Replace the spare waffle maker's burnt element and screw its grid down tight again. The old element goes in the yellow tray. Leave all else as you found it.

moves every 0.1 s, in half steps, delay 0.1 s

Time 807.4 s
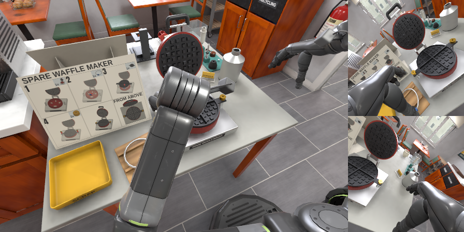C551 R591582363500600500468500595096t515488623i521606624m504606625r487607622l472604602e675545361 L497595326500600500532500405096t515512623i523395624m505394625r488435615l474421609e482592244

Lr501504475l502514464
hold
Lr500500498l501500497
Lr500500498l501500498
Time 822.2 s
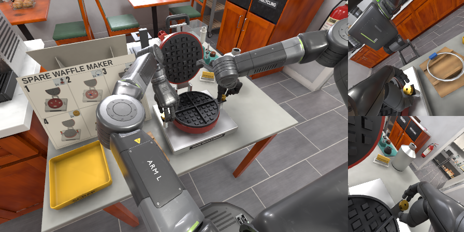C551 R553625383500600500564500577033t515523625i524571626m506571625r490540566l479539560e611553357 L490625356500600500445500584034t515478624i523429625m506429626r490460566l478461560e470571304

Rt500505500i500493500m500495500 Lt500495500i500505500m500506500
Rt500505500i500493500m500495500 Lt500496500i500505500m500506500
Ri499498499m500495500 Lt500496500i500505500m500506500
Rt500505498i499495498m500498499 Lt500501500i500506500m500500499
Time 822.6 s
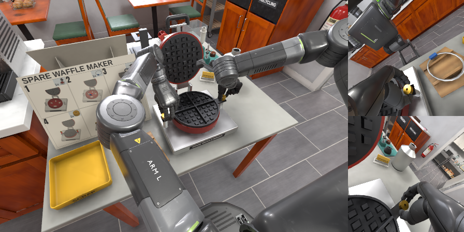C551 R553625383500600500564500577022t515528625i525565626m506566626r490540566l479539560e611553357 L490625356500600500445500584023t515473625i523435626m506435626r490460566l478461560e470571304

Rt501517495i498490497m500493497r500500498l500500498 Lt501489497i500505498m500506497r500500499l500500499
Rt502527489i498484495m500488494r500500497l501500497 Lt502477492i499510496m500511494r500500497l501500497
Rt503530488i497483494m500486494 Lt502476492i498510496m500512495
R501496496500492500500i497482494r500500497l501501497 L501498498500492500500t502479493m500510496r500500497
R501496496500454500500m499486494r500500497 L501496496500454500500m500511496r500500497l501499497e474496481
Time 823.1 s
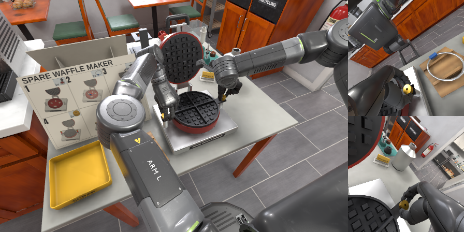C551 R553625383500600500564500577019t516530624i525564626m506565625r490540563l479539557e611553357 L490625356500600500445500584020t516471624i524437625m506436625r490460564l479461557e470571304

R503496497499410502500i497483494l500500498e573492498 L501496496500410500500
R503496497499384502500r500500497l500500498 L499496496500384500500r500500497
R503496497502378501500e615510495 L499496496500378500500t502476492i498512496m499513495r500500497l500500498e417488416
R502496499502378501500r500501497l500501498 L501496496502378501500t503473490i498513495m499514494l500500498
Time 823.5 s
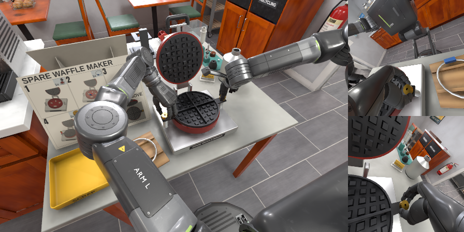C551 R553625383500600499520501598018t516531624i525563626m505565625r490540561l479540555e624552357 L490625356499600500412500547020t515471624i524437625m507436625r490460561l479460555e461570296

R502496499502382501500e603526486 L501496496502384501500t504471489i498515495m499516494r500499497l500500498e438472407
R502496501501422502500 L501496498502422499500l500499498
R502496501501466502500t501529488r500501498l500501498 Lt505471488m499516493
L501498498501492498500r499499499
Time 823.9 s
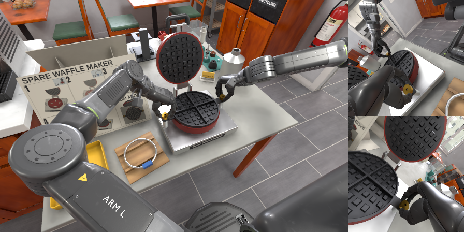C551 R553625382500600500449500586018t516531624i524563626m505565625r490541558l479541553e642556355 L490625355499600500403499477019t514471624i524438625m506436626r491460557l479460552e448565279

Lt505477492i498510496m500512495l500499499
Rr499501499 Lt504479494i498510497m501511496r499499499
R502496501500484500500t500525490i497486495m500488495r499502499 L501496498500484500500t503482494i498509497m501509496r500498499
R502496501500454500500t500523492i497487496m501489496e525502492 L501498498500454500500t503483494i498508497
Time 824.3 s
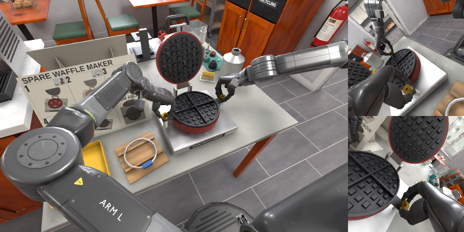C551 R553625382500600500447500585018t516530624i524563625m505565625r490542556l478541551e643556354 L490625356500600500404500473019t515471624i524437625m506436625r490459556l478458551e448565278

R502496499500430500500t500521493i498488496m501490496 L501498496499430502500t503485496i498507498m499508497
R502496501500422500500t500519494i498489497m501491497 L501496496502422501500t503484496i498508498m499509497e495448457
R500496500500422500500t500518494 L501496496502424501500t503483495
R500496500501424502500i498490497m500491497e518556509 L501498496500424500500t503482494i499510497m500510496
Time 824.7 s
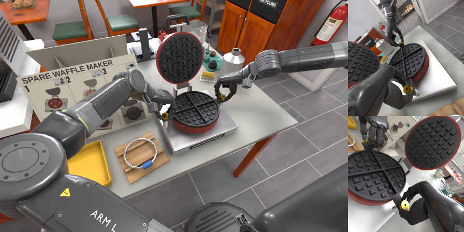C551 R553625382500600500418500558019t515530624i525563626m506565625r490543556l478542551e649558353 L490625356500600500421499438020t515471624i523436625m506436625r490457556l478458551e446559271

R500496500501430502500t500518495m499492497e510574515 L501498498500430500500t502483495e543408495
R502496501499440502500t500518495i498491497e502572515 L501498498500440500500i499510497
R500496500500448500500e490558514 L501496496500450500500i498509497e559418511
R500498500500454500500 L499498496499454502500e545446510
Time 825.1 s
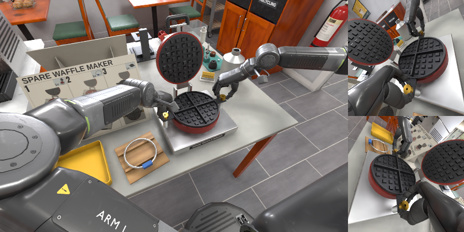C551 R553625382500600500401500514019t515529624i525562626m506565625r490543556l478542551e651570355 L490625356500600500458500409020t515471624i524437625m506436625r490457556l478458551e453543269

R500498500500454500500t500517494i498491497m500493497 L499498496499454502500e529468508
R500496500500450500500 L499498496499450502500e524478510
R500496500500446500500 L501498496499444502500e515490512
R498498499500440500500t499517495 L501498498499438502500t503485495e504508518
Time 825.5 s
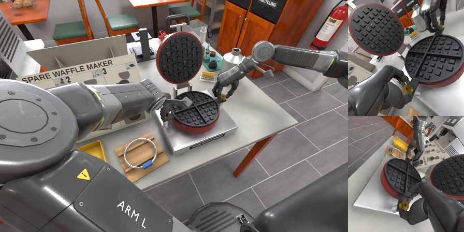C551 R554625383500600500402500482019t516529624i524563626m506565625r490543556l478542551e647576358 L490625355500600500488500401020t515470624i524436625m506435626r490457556l478458551e459535270

R498496499500436500500 L501498498502436501500e492524521
R498496499500422500500 L501498498502422501500e491536533
R498498499501402498500 L501498498500402500500e496554555
R498498499501386498500 L501498498500386500500e517552575
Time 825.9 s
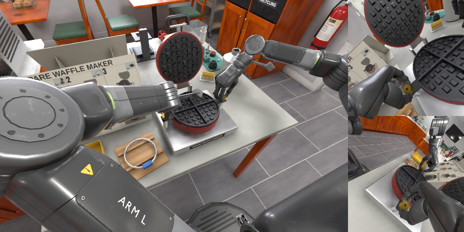C551 R554625383499600500419500441019t516529624i524563626m506565625r490543556l478542551e637579361 L490625356500600500533500406020t516471624i524436625m506436625r490457556l478458551e459538274

R496496499500382500500 L499498498500382500500
R496496499500382500500 L501498496499382502500t502484495m500509497
R497498497501384498500e383476490 L501496496498384501500
R497496497501414498500e414464488 L503496497498416501500
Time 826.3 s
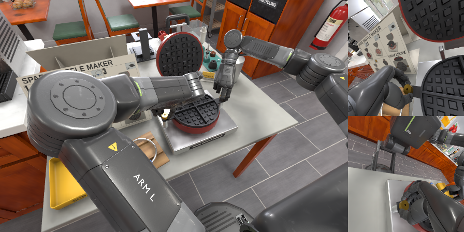C551 R554625383498600500485500401019t516530624i525563626m506565625r490543556l478542551e615580363 L490625356500600501590500457020t516471624i524437625m506437625r490457556l478458551e466545288

R497496495501458498500 L501498496498458501500
R497496495 Lt502484496i499508498m499508497
Lt502485496
Lt502484495i498509497
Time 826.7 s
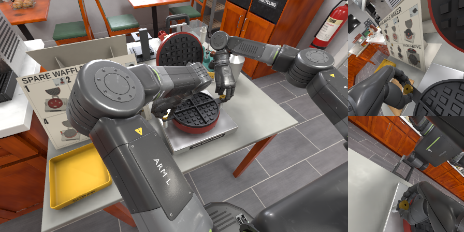C551 R554625383499600500522500403019t516530624i525563626m506565625r490543556l478542551e605575361 L490625356499600500600501494020t516471624i524436625m506436625r490457556l478458551e472546295

Rt498510497i499493498m500495498 Lt501489497i499506498m500506498
Rt500502500i500498500m500499500 Lt500498500i500502500m500501500
R497496495501504498500t500499500i500501500m500501500 L501498496501504498500t500501500i500499500m500499500
R497498495501512498500t500499500i500502500m500502500 L501498498501514498500t500502500i500499500m500498500
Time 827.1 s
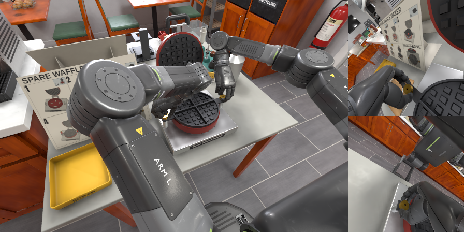C551 R553625383499600500522500403020t516529624i525564626m506566625r490543556l478542551e605575361 L490625356499600500600501493021t517471624i524436625m506436626r490457556l478458551e472546295

R499498496500532500500t500499500i499502500m500502500 L501498498500534500500t499502500i499498500m500498500
R501498496502572501500t499498500i499502500m500503500 L499498498500572500500t499503500i500498500m500498500e459490458
R502498499502608501500t499496499i499506499m500504500r500499502l500499501 L501498498500606500500t499505500i500495500m500495500r500501502l500501501
R502498499500626500500t499495499m500503500r501496503l501497503e622498501 L501496496500626500500r500503503l501503503e419504417
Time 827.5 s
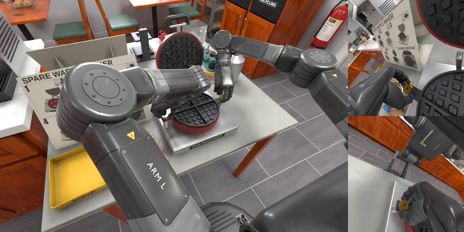C551 R553625383499600500500500400025t516527625i525566626m506568625r490543556l478542551e610576362 L490625356500600499595500470026t516474624i524433626m506433626r490457556l478458551e468545291

R503496497498628501500t499497500i500504499r500499505l501498505 L501496496500626500500t499502500r500502506l501502505
R501496496498618501500i500501500r500499504e616486483 L499496498502618499500r500501504l500501504e427526417
R501498498499610502500m501500500r500500507l500500503 L499498498502610499500r500500503l500500503
R501496498499596502500r500499505 L498498499502596499500r500500502l500500503
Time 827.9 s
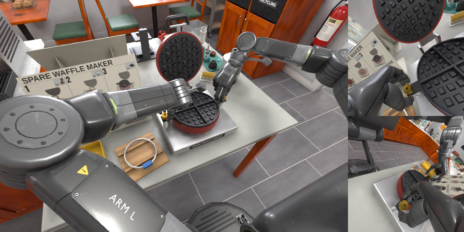C551 R553625383500600500425500434034t515522624i524571625m506571625r490541560l479539555e634575361 L490625355499600499541499409034t515478624i524429626m506429626r490460561l479461555e453548276

R501496498499586502500l500500502e562472477 L498498499501584498500r500500502
R501498498499578502500r500500502 L498496501501576498500r500500502
R501498498501574502500l501500502e533450478 L498496499502574499500r500500502l500500502e471562486
R501498496502574501500 L498498499502574499500r500500502e467592493
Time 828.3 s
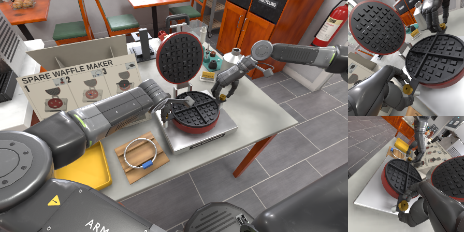C551 R553625383500600500401500488033t515523624i524571625m507571625r490540565l478539558e647570357 L490625355500600499482499402034t515477624i524429626m506429626r490460563l478461558e446553267

R501496496500572500500l500500502 L499498498500574500500r500500502e474598504
R501498496500574500500l500500501 L499498498500574500500e487594517
R501496498499574502500e490462491 L499498498500574500500
R501498496500576500500e486498505 L501500498500576500500
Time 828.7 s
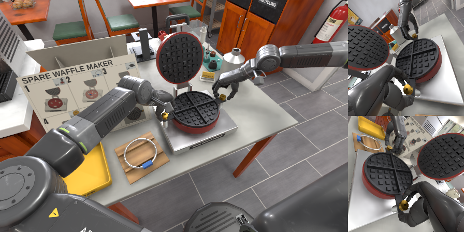C551 R553625383500600500407500537033t515523624i524571625m507571625r490540566l478539559e649558353 L490624356500600500437499422034t515477624i524429626m506429626r490460566l478461559e441571268

R500498500500576500500 L502498501500576500500
R500496500500584500500 L502498501500582500500
R498498499500598500500 L500500500500596500500
R499496498500610500500e412472514 L501498498500610500500
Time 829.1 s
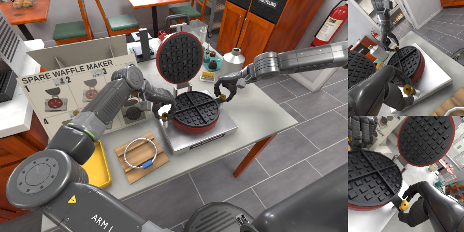C551 R554625383500600500439500579033t515523624i524571625m507571625r490540566l479539559e645556354 L490625355500600499407499465034t515477624i524429626m506429626r490460566l478461559e445578276

R499498498500620500500 L501498498500622500500
R500496500500628500500e378480509 L501498498500628500500e589496600
R501498498500630500500 L502498501499628502500
R501498496501618498500e390502502 L502496501499618502500e592464574
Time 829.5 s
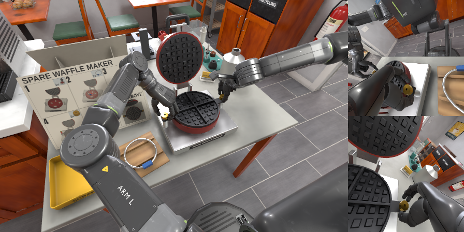C551 R553625383499600500514501599033t515523624i524571625m507571625r490540566l479539559e626552356 L490625355501600500409501542034t515477624i524429626m506429626r490460566l478461559e458581294

R502498494499576498500 L502496499499576502500
R501498496499532498500 L499494498501530504500
R501498496
hold
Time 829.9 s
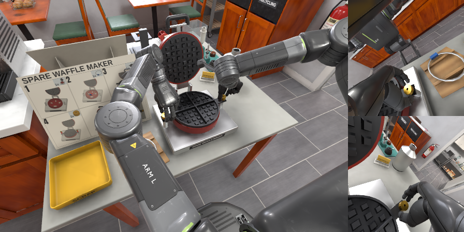C551 R553625383500600500564500577033t515523624i524571625m507571625r490540566l479539559e612552356 L490625356501600500445501584034t515477624i524429626m506429626r490460566l478461559e469576304

Rt500501500 Lt500499500i499502500m501502500
Rt500505500i500495500m500495500 Lt500495500i499506500m501506500
Li500506500
R501498498500498500500t500505500i500495500 L502498499500498500500t500495500i500506500m500506500
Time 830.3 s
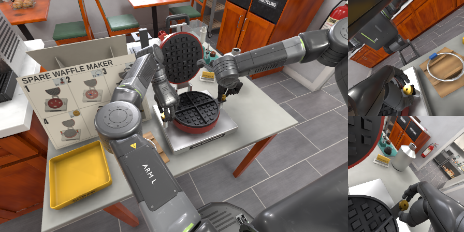C551 R553625383500600500564500577031t515524624i524570625m507570625r490540566l479539559e612552357 L490625356500600500445500584030t515476624i524431626m507431626r490460566l478461559e469576304

R501498498500496500500t500505500i500495500m500495500 Lt500496500i500506500m500506500
R501498498500494500500i500495500m499500500 L501498498500494500500t500501500i500507500m500501499
R501496498500488500500t500501500i499499500m500499500 L501498498500488500500t500495499i500503499m499503498
R501498498499458502500t500508498i499497499m500497499r500500499l500500499 L501498498500458500500t501488497i499505498m499506497r500500498l501500498e476498481
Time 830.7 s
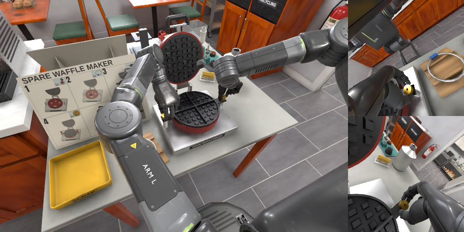C551 R553625383500600500562500578022t515528625i524565626m507566626r490540566l479539559e612552357 L490625356500600500444500583023t515473625i524436626m507435627r490460566l478461559e469576304

R501498498499416502500t501514496i498494498m500493498r500500497l501500497 L501500498502416501500t501482495i498507497m499509497r500500497
R502498499500386500500i499493498m500493497e604500496 L501498498502384501500t502483495i498509497l501499497e418500427
R502496499502372501500t501515496i499492498m500492497r500500497 L501498496501372498500t502483495i498510497m500509497r500500497
R501496498502376501500t500516495i499491498m500491497r500500497l501500497e615520489 L501496498501376498500m500509497r500500497l501500498e420492402
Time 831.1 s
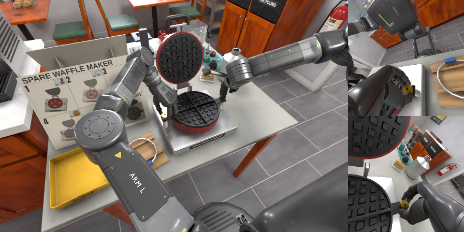C551 R553625383500600499518501598020t516530624i523565625m506565625r490540564l479539557e624552357 L490625356499600500411499546020t515471624i524437626m506436625r490460563l479461557e459576295

R501498498501384502500t500517495r500500497e601522485 L501498498501382498500l500500498
R501498498499392502500r500500497e577514483 L501498498502392501500r500500497l500500498
R501498498499406502500r500500497l500500498 L499498496502406499500
R501498498500416500500 L499498498502416499500r500499497l500499498
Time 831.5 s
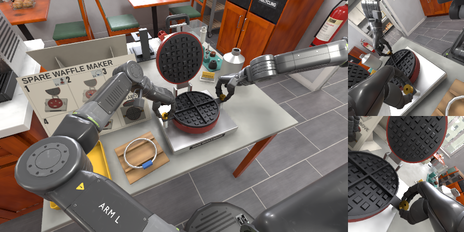C551 R553625382500600500442500581020t515530624i524564626m506565625r490540561l479539554e644555354 L490625356499600499405499469020t515472624i524437626m506437625r490460560l479460555e446573278

R501498498502422501500 L501498498502422499500e486462457
R500498500501426502500r500501498l500501499e518552509 L501498498502424501500e498442468
R500496500499426502500e512578516 L501496496500426500500r499499498l500499498
R500496500500426500500e501588519 L501496498500428500500
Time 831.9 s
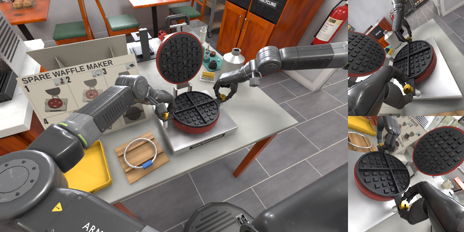C551 R553625383500600500408500539020t515529625i524563626m506565625r491540559l479539553e650562354 L490625356500600500436500423020t515471624i524437626m506437626r490459558l479459553e443565268

R501498498500426500500r499501499l500501499 L499498498500428500500
R501498498502426501500 L499498496500426500500r500498499e513470505
R499498498500426500500 L499498496500426500500e503502511
R499498498500424500500t500518494r500501499l500501499 L501498496500424500500
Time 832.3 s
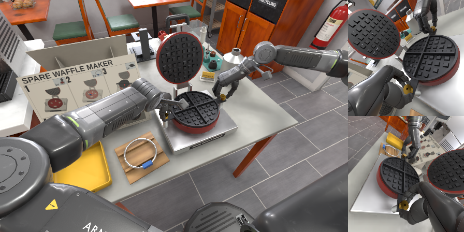C551 R553625383500600500400500491020t516529625i524563626m507564625r490541557l479541552e648575357 L490625356500600500480500402020t515471624i524437626m506436626r490458556l478458551e445555267

R499498498500414500500 L501498496500414500500
R499498498502400499500 L501498496500400500500
R499498498502386499500e387506520 L501498498500386500500e560472580
R499498498501378498500 L501498498499376502500
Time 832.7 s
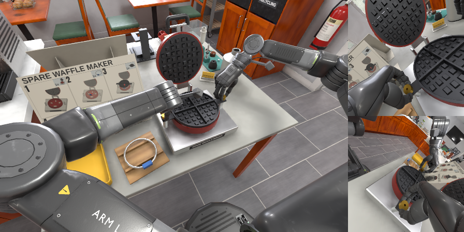C551 R553625383499600500422500438019t516529624i524564626m507564625r490542556l478542551e636580361 L490625356500600500537500407020t515471624i524437626m506436626r490457556l478458551e449554274

R499498498501372498500 L501498498498372501500e583484594
R499498498501368498500e367482494 L501498498498370499500
R499496496501390498500e393466488 L501498496498390499500
R499496496501438496500 L502498494498438501500
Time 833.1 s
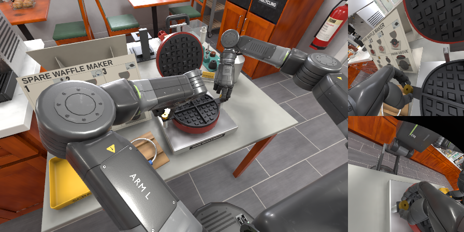C551 R553625383498600500496500400019t516529624i524564626m507564625r490542556l478542551e612579363 L490625356500600501594500466020t515472624i524437626m506437626r490457556l478458551e464550291

L502498494498476501500
hold
hold
Rt499514496i499494498m499494498r500501500 L501498496500502500500t501486496i499508497m500506497
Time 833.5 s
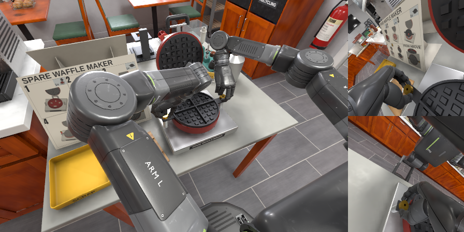C551 R553625383499600499523499403020t516529624i524564626m507564625r490542556l478542551e605576361 L490625356499600500600501494020t515472624i524437626m506437626r490457556l478458551e469551296

R499498496502502499500t499505499i500498499m500498499 L501498496500504500500t500495499i499503499m500502499
R499498496502510499500t500499500i500501500m500501500r500499500 L501498496500512500500t500501500i500499500m500499500
R499498496501526498500t500499500i500501500r500499500 L501498496501526498500m500499500
R501498496501564498500t500499500i500502500m500502500e548502506 L501498498501564498500t500502500i500499500m500498500
